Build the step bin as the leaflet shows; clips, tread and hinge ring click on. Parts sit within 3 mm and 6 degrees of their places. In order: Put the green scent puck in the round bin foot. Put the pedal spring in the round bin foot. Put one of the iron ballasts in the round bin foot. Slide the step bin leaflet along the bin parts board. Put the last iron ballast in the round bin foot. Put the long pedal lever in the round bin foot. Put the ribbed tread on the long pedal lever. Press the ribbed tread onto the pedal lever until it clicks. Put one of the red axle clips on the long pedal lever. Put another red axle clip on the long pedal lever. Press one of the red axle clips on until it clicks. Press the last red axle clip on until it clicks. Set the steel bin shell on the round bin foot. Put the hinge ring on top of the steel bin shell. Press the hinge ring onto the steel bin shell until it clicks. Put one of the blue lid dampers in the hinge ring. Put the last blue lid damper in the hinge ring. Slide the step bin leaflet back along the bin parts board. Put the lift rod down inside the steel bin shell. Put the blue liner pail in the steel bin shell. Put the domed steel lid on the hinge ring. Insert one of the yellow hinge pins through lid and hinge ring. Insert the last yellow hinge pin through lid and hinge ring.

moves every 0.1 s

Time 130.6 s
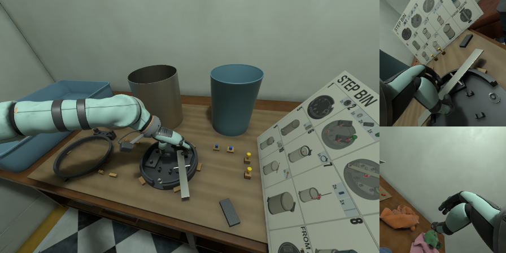C541 R653516267513587548523450584030t513518604i518561605m503561605e612518166 L482592321503600500400503497019t513483590i514438591m505463562e394532289

L506502499501494499500
L505502498500494500500
L505501499500494500500
L505501499500495500500
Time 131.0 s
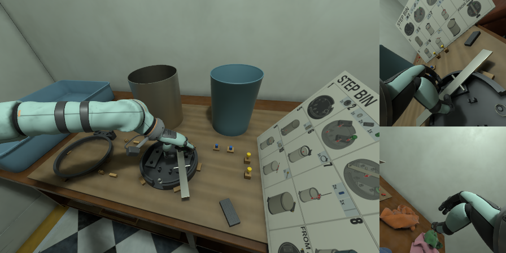C541 R653516267513587548523450584030t513518604i518561605m503561605e612518166 L484593321504600500401504489019t513483590i514438591m505463562e395532290

hold
hold
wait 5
L498499499
hold
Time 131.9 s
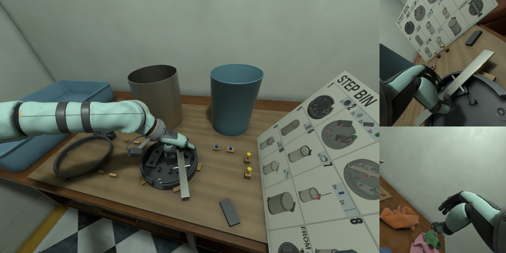C541 R653516267513587548523450584030t513518604i518561605m503561605e612518166 L484593321503600500401503487019t513483590i514438591m505463562e395531290

hold
L499506500
L498512500501499500500
L498512500
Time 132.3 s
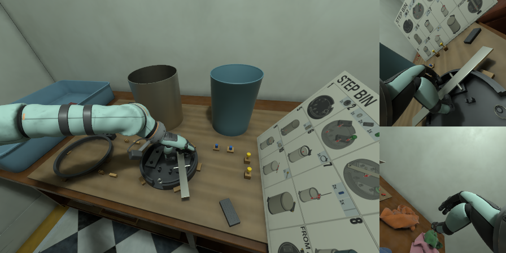C541 R653516267513587548523450584030t513518604i518561605m503561605e612518166 L484596321503600501401503486019t513483590i514438591m505463562e395533291

L499509499
L499505499
hold
hold
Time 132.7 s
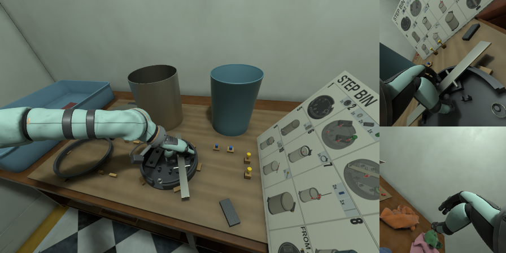C541 R653516267513587548523450584030t513518604i518561605m503561605e612518166 L484599321503600501401504486019t513483590i514438591m505463562e396534291

hold
Lt501495500i500505500
hold
hold
Li500505500
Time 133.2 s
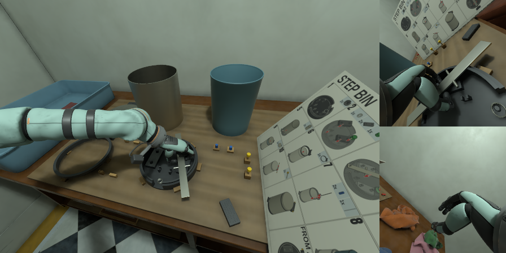C541 R653516267513587548523450584030t513518604i518561605m503561605e612518166 L484599321503600501401504486013t514479590i514442591m505463562e396534291

Lt500499500
Lt500499500i500499500
Lt500497500i500498500
Lt500500499i500503499
Lt500496498i501507498m500500498
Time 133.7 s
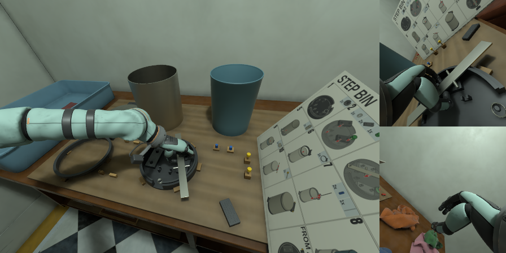C541 R653516267513587548523450584030t513518604i518561605m503561605e612518166 L484599321503600501401504486010t514476591i514443591m505463562e396534291

Lt501494497i502510496m500500497
Lt501492497
Lt501491497i502508497m500500497
Li501507498m500500497
